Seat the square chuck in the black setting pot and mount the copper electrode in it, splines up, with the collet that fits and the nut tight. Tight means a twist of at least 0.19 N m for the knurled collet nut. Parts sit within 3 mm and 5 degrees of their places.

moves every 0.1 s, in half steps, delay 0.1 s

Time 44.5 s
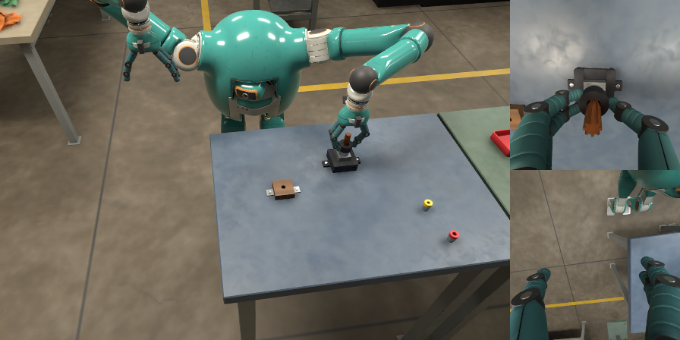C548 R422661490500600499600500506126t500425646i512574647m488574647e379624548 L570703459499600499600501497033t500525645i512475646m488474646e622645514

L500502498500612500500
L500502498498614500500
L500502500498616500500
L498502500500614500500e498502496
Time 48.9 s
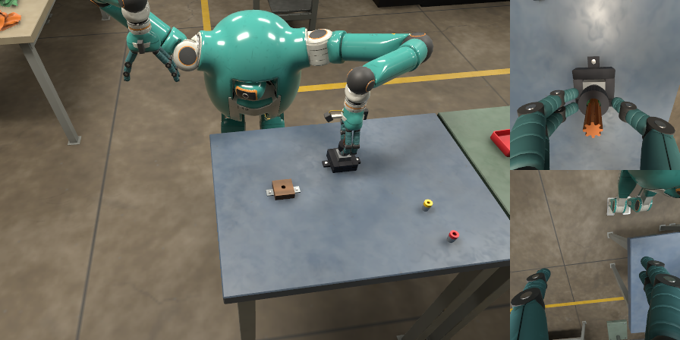C548 R422661490500600499600500506126t500425646i512574647m488574647e379624548 L570704460502600500474501596047t500533645i512469646m488469646e622652511

L500500500502386500500
L498500498500386500500
L498500498500386500500e498490502
L500500498500386500500
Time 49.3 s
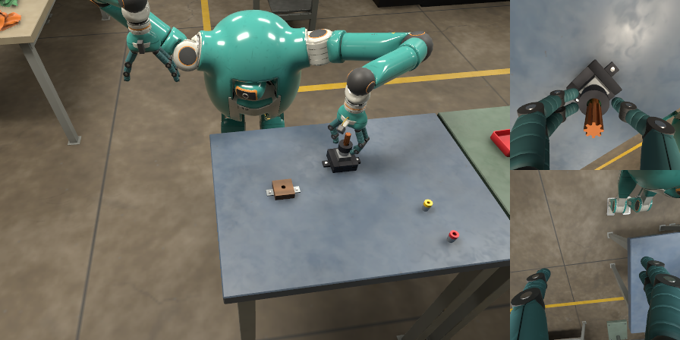C548 R422661490500600499600500506126t500425646i512574647m488574647e379624548 L570704459501600501410500544047t500533645i512469646m488469646e622651511

L500500500500386500500
L500500500500386500500
L500500498502386500500
L500500498502386500500e498488504
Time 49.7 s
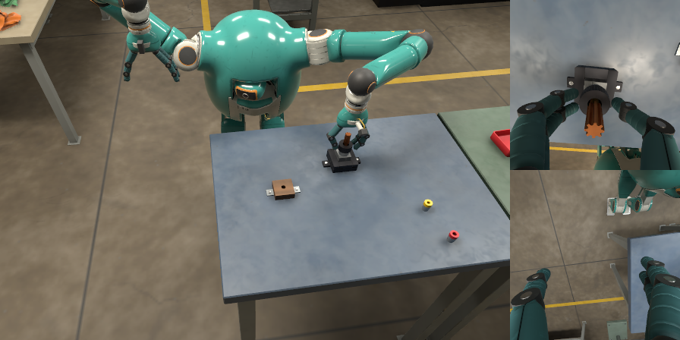C548 R422661490500600499600500506126t500425646i512574647m488574647e379624548 L570703459500600502408501462047t500533645i512469646m488469646e622650511

L500500500500386500500
L502498500500386498500
L502500498502386500500
L502500498500386500500
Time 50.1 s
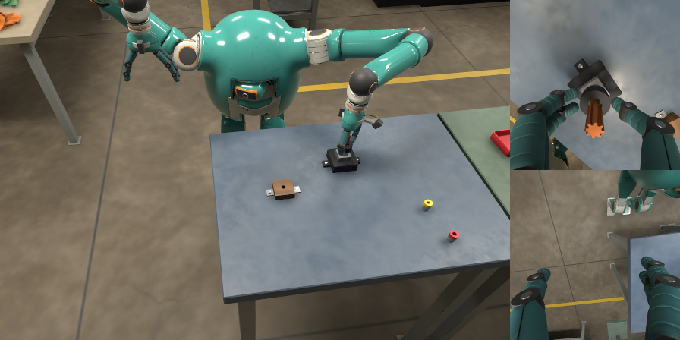C548 R422661490500600499600500506126t500425646i512574647m488574647e379624548 L570703459499600501468501405047t500533645i512469646m488469646e622648512

L502500500500386500500e501492508
L502500502500386500500
L500500502502386500500
L500500500502386500500
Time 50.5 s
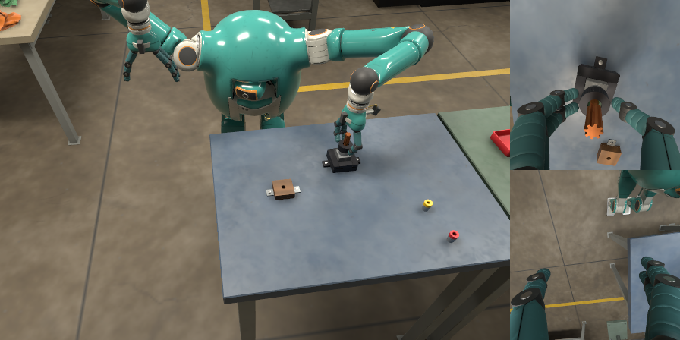C548 R422661490500600499600500506126t500425646i512574647m488574647e379624548 L570703459498600500550501413047t500533645i512469646m488469646e622647514

L502500500502386500500e498490504
L502500500500386500500
L500498502500386500500
L500500502500386500500
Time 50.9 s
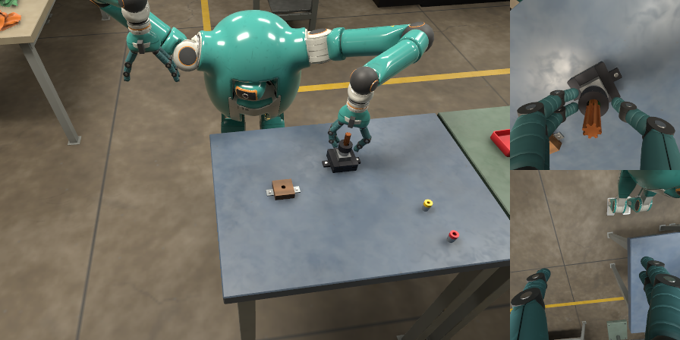C548 R422661490500600499600500506126t500425646i512574647m488574647e379624548 L570703459499600498598501480047t500533645i512469646m488469646e622646514

L500500500502386500500
L500500500502394500500e496490500
L500500502500434500500
L498500502500476500500
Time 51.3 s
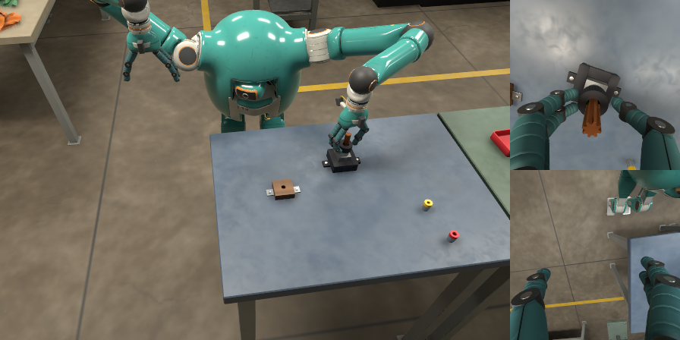C548 R422661490500600499600500506126t500425646i512574647m488574647e379624548 L570703459500600498588501548047t500533645i512469646m488469646e622645515

hold
hold
Lt500497500i500504500m500504500
Lt500496500
Lt500496500i500504500m500505500
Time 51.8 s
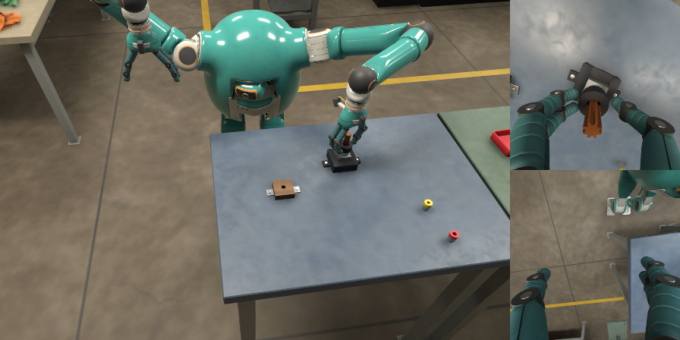C548 R422661490500600499600500506126t500425646i512574647m488574647e379624548 L570703460500600499587501550044t500531645i512470646m488470646e622645514

Lt500496500i500504500m500505500
Lt500496500i500504500
Lt500496500i500504500m500499500
Lt500499500i500501500m500502500
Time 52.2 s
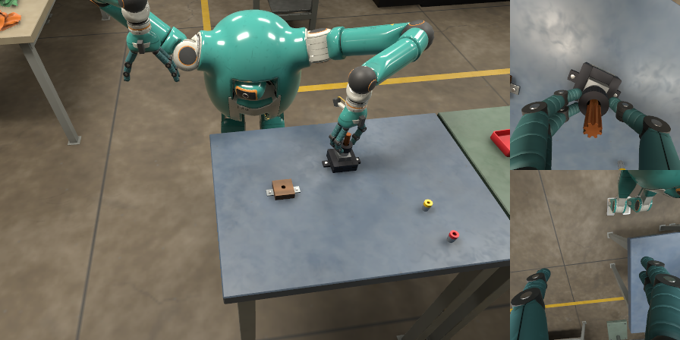C548 R422661490500600499600500506126t500425646i512574647m488574647e379624548 L570703460500600499587501550035t500526645i512474647m488474647e622645514

Lt500494499i500505499m500506499
Lt500490497i500508498m500510498
Lt500492498i500507498m500508498
L502500500500508500500t500491498i500508498m500509498
L502500500500546500500
L502500498498588500500m500509498
L500500498498610500500t500490497i500509498m500510498
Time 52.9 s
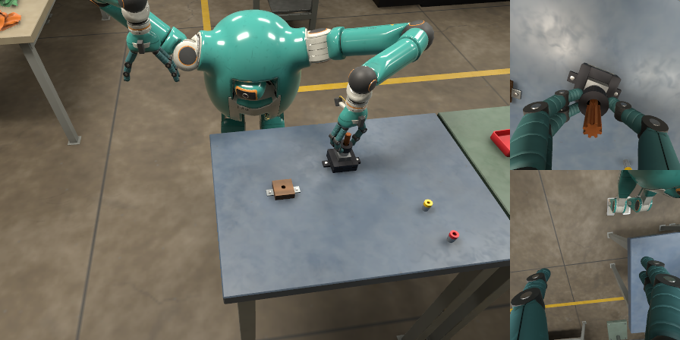C548 R422661490500600499600500506126t500425646i512574647m488574647e379624548 L570703459500600499596501528034t500526645i512475646m488474647e622646514

L500500498500614500500e500502498
L500500498500614500500t500488496m500511497
L500500500498614500500i500510497
L500500500498614500500t500487496
